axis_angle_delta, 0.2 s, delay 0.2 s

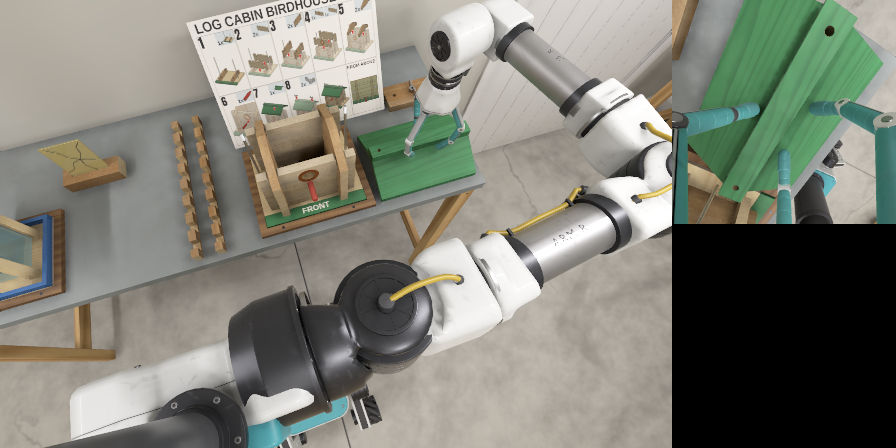R 401 -491 79, 0 0 -100, -100 5 0, 64, tips 0 -38 199, 33 19 199, -33 19 199. Base. Camera 4 -156 792, 35 -9 -93, -33 -94 -3

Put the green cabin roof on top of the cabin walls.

position: 0.1 0.0 -0.6; rotation: -0.16 -0.95 -0.28 0.2; gripper: 6.4; thumb: 0.0 0.0 0.0; index: 0.0 0.0 0.0; middle: 0.0 0.0 0.0
base: 0.0 0.0 0.0
